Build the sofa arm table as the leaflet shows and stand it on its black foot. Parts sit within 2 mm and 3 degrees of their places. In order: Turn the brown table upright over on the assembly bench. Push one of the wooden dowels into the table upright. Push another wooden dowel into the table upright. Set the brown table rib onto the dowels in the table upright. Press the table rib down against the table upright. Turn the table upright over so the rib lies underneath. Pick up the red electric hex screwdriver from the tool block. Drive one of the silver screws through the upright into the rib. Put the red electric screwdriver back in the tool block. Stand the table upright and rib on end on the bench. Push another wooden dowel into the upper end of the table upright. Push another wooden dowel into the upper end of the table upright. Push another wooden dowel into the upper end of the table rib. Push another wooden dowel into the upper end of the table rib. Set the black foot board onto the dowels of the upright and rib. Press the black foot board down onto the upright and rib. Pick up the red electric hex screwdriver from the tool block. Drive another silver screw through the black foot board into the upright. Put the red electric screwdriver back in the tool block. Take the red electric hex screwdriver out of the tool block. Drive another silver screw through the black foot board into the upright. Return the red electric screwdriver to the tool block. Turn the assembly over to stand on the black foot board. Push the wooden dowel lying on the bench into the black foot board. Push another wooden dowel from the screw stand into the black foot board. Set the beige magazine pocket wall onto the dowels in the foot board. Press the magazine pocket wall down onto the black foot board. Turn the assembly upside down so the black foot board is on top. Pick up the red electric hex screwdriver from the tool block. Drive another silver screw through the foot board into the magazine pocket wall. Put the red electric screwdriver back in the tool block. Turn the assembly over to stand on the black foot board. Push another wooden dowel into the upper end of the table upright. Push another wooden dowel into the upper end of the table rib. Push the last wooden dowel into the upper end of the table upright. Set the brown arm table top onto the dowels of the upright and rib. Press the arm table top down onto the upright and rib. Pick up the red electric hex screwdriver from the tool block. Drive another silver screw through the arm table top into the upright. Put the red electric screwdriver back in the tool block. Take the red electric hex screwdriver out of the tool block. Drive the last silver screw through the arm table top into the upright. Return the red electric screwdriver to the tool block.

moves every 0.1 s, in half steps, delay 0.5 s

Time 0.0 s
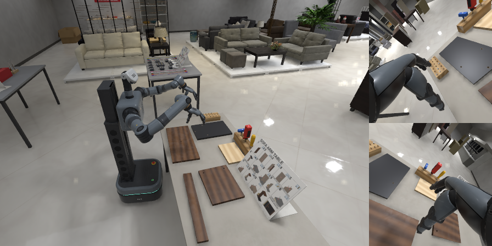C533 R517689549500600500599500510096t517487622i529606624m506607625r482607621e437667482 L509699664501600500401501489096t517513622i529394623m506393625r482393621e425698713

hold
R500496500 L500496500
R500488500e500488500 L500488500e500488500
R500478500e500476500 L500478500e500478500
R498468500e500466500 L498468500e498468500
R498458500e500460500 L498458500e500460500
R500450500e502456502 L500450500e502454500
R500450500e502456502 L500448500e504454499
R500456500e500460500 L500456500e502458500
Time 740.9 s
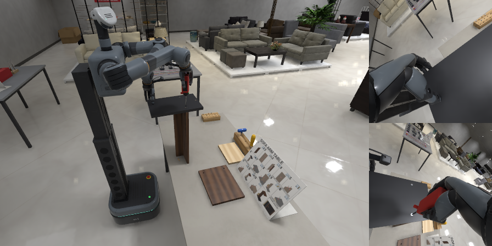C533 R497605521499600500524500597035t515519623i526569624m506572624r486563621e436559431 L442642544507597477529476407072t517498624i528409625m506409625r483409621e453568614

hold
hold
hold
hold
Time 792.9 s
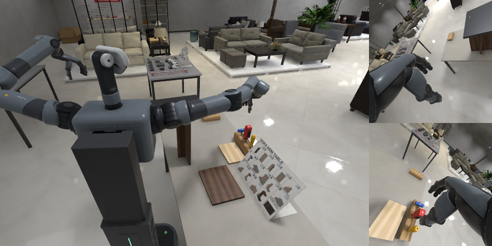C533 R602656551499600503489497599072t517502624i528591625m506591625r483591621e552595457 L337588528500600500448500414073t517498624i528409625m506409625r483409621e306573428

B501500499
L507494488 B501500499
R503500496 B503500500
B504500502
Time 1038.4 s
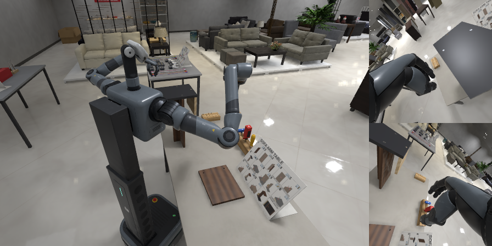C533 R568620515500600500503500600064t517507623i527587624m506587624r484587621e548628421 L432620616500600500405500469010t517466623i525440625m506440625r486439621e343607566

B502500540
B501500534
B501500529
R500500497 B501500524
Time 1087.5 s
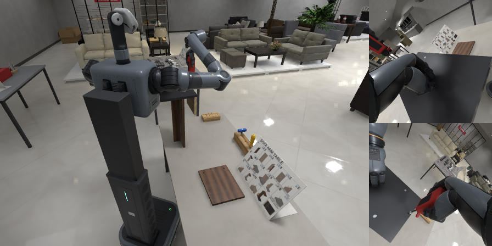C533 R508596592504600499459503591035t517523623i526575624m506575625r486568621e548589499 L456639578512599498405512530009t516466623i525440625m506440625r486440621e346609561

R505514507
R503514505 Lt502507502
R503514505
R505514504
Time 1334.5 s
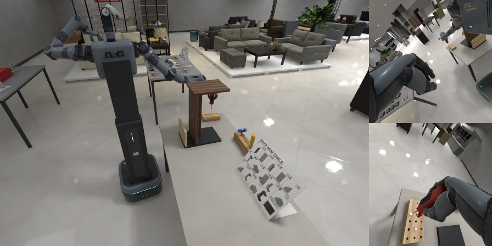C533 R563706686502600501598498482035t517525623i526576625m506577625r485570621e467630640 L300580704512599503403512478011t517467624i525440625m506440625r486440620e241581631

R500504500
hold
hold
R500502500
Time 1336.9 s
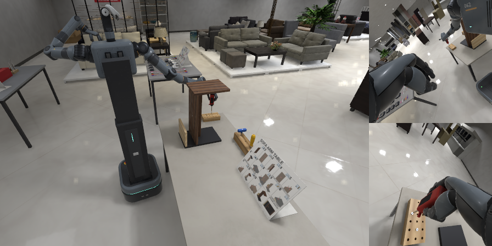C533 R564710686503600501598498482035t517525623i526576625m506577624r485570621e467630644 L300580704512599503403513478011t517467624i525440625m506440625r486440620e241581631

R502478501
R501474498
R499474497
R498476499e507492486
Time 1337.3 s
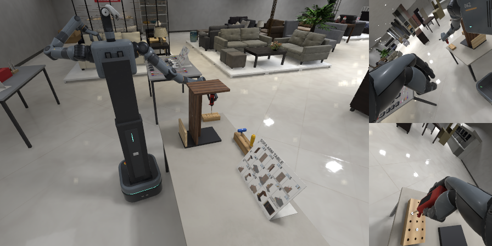C533 R564710686502600501598498482035t517525623i526576625m506577624r485570621e467630644 L300580704512599503403513478011t517467624i525440625m506440625r486440620e241581631

R500484500e507492490
R500492500e504498497
hold
hold
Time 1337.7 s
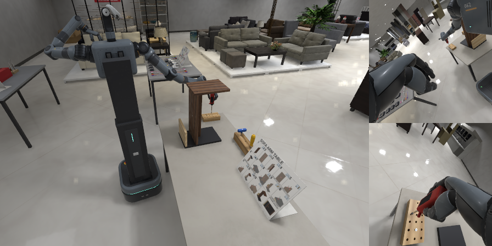C533 R564707686502600501598498482035t517525623i526576625m506577624r485570621e467630641 L301580704512599503403512478011t517467624i525440625m506440625r486440620e241581631

R500484500
R498470499
R498464499
R498466499
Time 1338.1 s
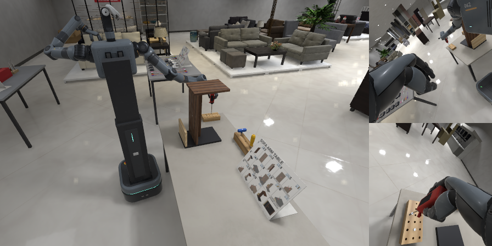C533 R564704685502600501598498482035t517525623i526576625m506577624r485570621e468629639 L300580704512599503403512478011t517467624i525440625m506440625r486440620e241580631

R500466500
R500464500
R500450500
R500438500
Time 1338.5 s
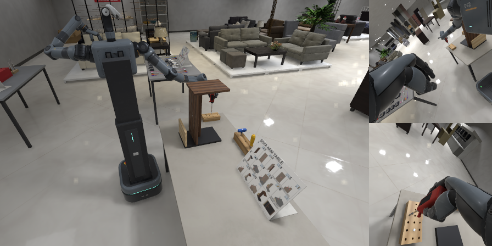C533 R564700686502600501598498482035t517525623i526576625m506577624r485570621e468628636 L300580704512599503403512478011t517467624i525440625m506440625r486440620e241580631

R494432504500498500500
R485430508500494500500e508484470
R467432522500486500500e505488467
R449432535500480500500e498492463
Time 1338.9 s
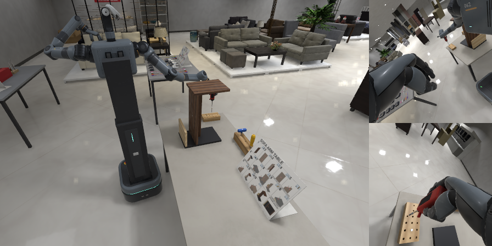C533 R564693686502600501598498482035t517525623i526576625m506577624r485570621e469627633 L300580704512599503403512478011t517467624i525440625m506440625r486440620e241580631

R437438542499476502500e495494469
R433442545499472502500e495492473
R432444547500472500500e498492477
R432444547500472500500e500492482
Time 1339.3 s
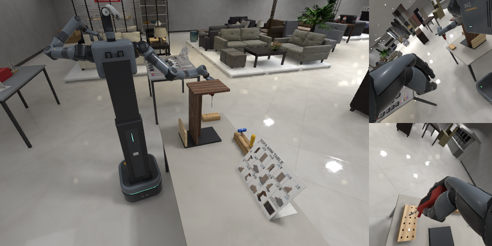C533 R561678687502600501599498485035t517525623i526576625m506577624r485570621e470624626 L300580704512599503403512478011t517467624i525440625m506440625r486440620e241581631

R433444545499472502500e503490486
R430442546501472503500e504488491
R433444545502474501500e506490496
R432444547500472500500e509490500
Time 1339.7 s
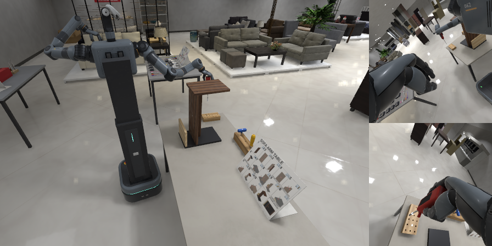C533 R548665696502600501600498504035t517525623i526576625m506577624r485570621e469623619 L300580704512599503403512478011t517467624i525440625m506440625r486440620e241581631

R432444547499472502500e513488506
R432442547499472502500e514486512
R432442547502472501500e515488514
R432442547502472501500e515488519
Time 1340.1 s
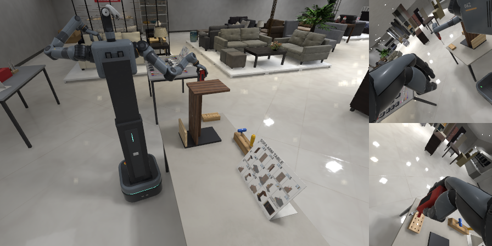C533 R534655705502600501597498522035t517525623i526576625m506577624r485570621e469621617 L300580704512599503403512478011t517467624i525440625m506440625r486440620e241581631

R431444544500474500500e517486524
R430442546500474500500e521484530
R433444545499472502500
R433442545501472503500
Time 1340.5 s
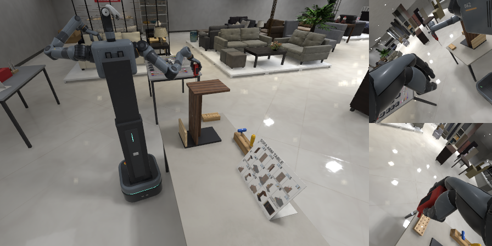C533 R520643714502600501591498542035t517525623i526576625m506577624r485570621e472619618 L300580704512599503403512478011t517467624i525440625m506440625r486440620e241581631

R433442545502474501500
R431442544500474500500
R431442544500472500500
R430440546502472501500e519470552
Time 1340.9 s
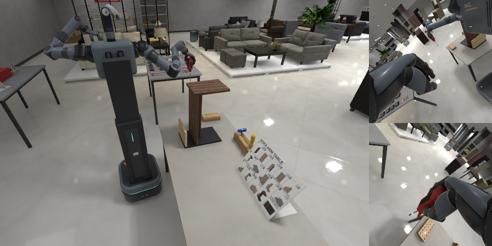C533 R504631724501600502580498559035t517525623i526576625m506577624r485570621e475616623 L300580704512599503403512478011t517467624i525440625m506440625r486440620e241581631

R433442545502472501500
R434442543502474501500
R431442544500474500500
R431442544500472500500
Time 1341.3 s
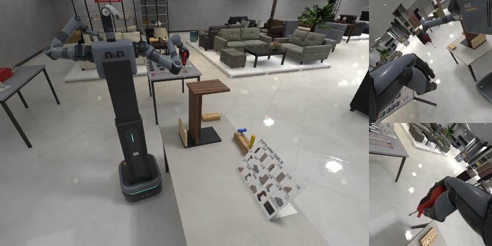C533 R490619734501600502566498575035t517525623i526576625m506577624r485570621e479612633 L300580704512599503403512478011t517467624i525440625m506440625r486440620e241581631

R431444544502472501500
R432442542502474501500
R432442542502474501500
R431440544502472501500
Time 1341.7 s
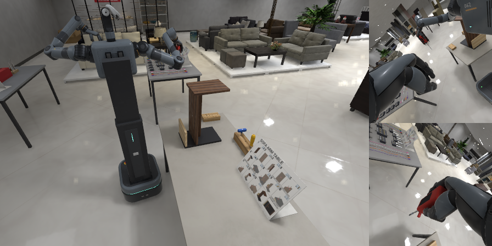C533 R473605745500600502547498588035t517525623i526576625m506577624r485570621e483604649 L300580704512599503403512478011t517467624i525440625m506440625r486440620e241581631

R431442544502472501500e495434547
R434442543502474501500e491426545
R434442543502474501500e487420540
R436444540502474501500e484420532
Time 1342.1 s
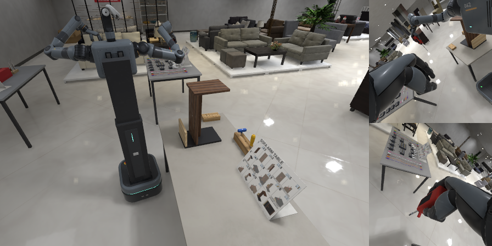C533 R459595754500600502530498595035t517525623i526576625m506577624r485570621e484597659 L300580704512599503403512478011t517467624i525440625m506440625r486440620e241581631

R461464525e490450515
R488486507504496502500e497482501
Re502502496
hold
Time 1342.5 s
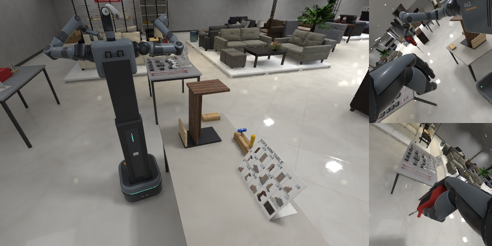C533 R445583763500600501510499600035t517525623i526576625m506577624r485570621e483582670 L300580704512599503403512478011t517467624i525440625m506440625r486440620e241580631

hold
B494500500
B483500500
B470500501
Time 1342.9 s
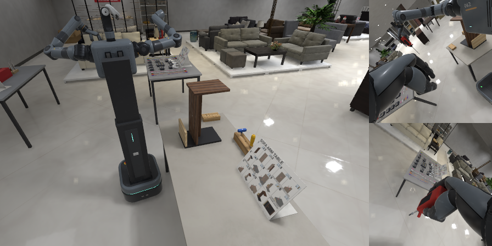C533 R435576769499600502498498600035t517525623i526576625m506577624r485570621e480570675 L300580705512599503403512478011t517467624i525440625m506440625r486440620e241580631

B459500501
B450500501
B443500501
B439500501
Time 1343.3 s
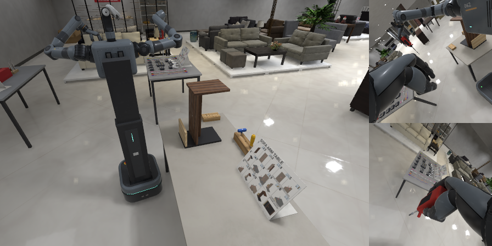C533 R436576769499600502498498600035t517525623i526576625m506577624r485570621e481571674 L301580704512599503403512478011t517467624i525440625m506440625r486440620e242581630

B437500501
B437500502
Rt506543481i498470490 B441500502
R497498501 B445500501
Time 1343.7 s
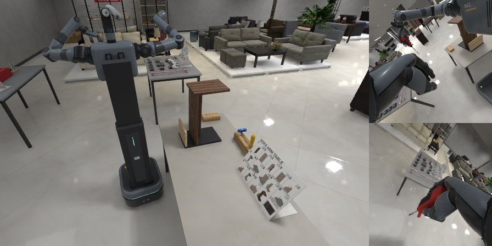C533 R442577754499600502498498600035t517525623i526576625m506577624r485570621e487570658 L306581689512599502403513478011t517467624i525440625m506440625r486440620e248581614

B452500501
B462500501
B474500500
B486500500
